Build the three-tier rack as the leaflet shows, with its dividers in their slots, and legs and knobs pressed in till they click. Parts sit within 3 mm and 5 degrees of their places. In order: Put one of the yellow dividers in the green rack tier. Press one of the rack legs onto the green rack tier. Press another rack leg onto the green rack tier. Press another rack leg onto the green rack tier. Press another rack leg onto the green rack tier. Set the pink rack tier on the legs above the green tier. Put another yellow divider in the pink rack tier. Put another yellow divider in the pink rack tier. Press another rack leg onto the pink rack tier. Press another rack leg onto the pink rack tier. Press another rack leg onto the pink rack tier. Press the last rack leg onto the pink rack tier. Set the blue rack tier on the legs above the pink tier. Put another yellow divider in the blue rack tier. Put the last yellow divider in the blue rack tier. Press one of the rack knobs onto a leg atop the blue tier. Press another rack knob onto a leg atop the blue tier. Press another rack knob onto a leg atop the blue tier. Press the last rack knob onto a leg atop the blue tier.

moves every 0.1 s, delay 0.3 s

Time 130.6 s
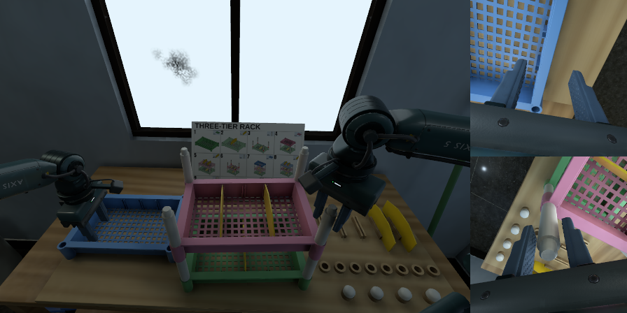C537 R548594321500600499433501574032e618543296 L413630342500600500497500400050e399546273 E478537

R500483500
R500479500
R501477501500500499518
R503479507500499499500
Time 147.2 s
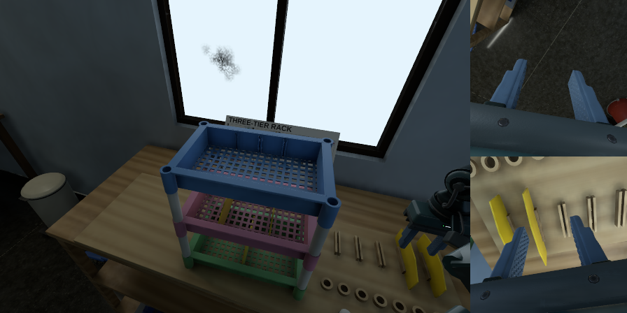C537 R612628326500600500405500532050e631540261 L398572287500600500501500400050e372523216 E478537

R519526505
R521532506
R517531504
R511528502
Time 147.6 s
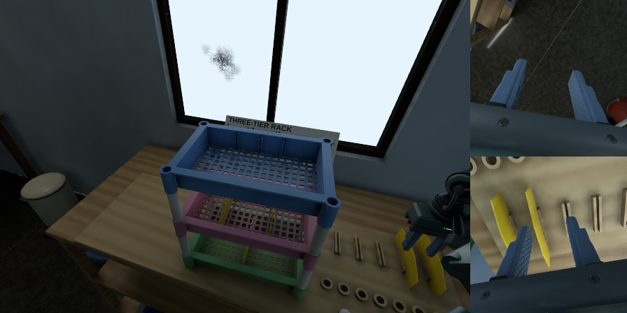C537 R616633327500600500405500532032e630541265 L398572287500600500501500400050e372523216 E478537

R506526501501501500500
R503525501
R501523501500500500500
R501520500
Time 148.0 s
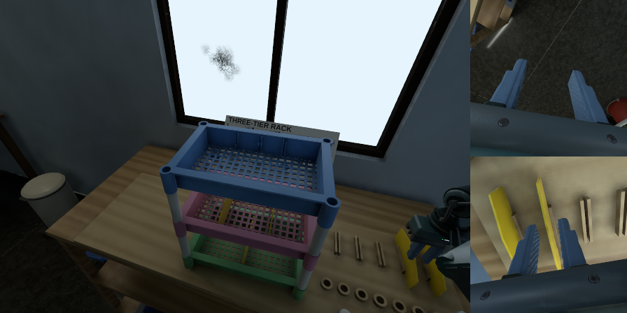C537 R623646328500600500405500532024e629543273 L398572287500600500501500400050e372523216 E478537

R500511500
hold
R500500499
R500500499500500500476
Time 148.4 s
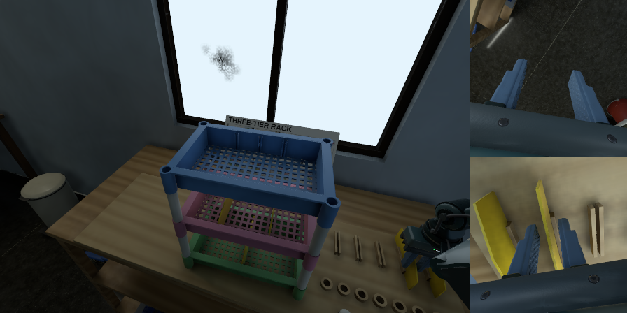C537 R623655328500600500405500532024e627544279 L398572287500600500501500400050e372523216 E478537

R500500500
hold
hold
hold
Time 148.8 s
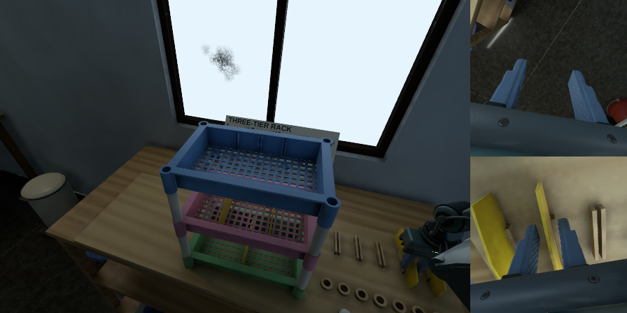C537 R623655328500600500405500532018e627544279 L398572287500600500501500400050e372523216 E478537

hold
R500499500
R500495500
R500489500
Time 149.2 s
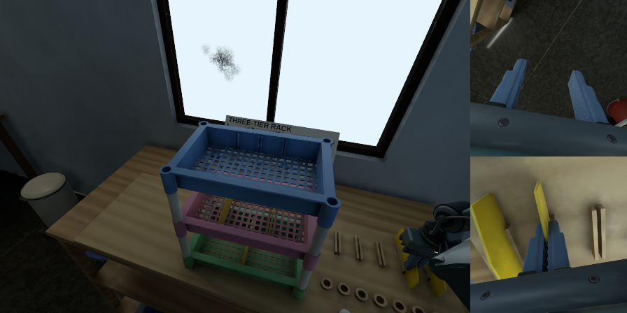C537 R623655328500600500405500532002e627544279 L398572287500600500501500400050e372523216 E478537

R500481500
R499473501e507496479
R494467502e506498477
R487463504
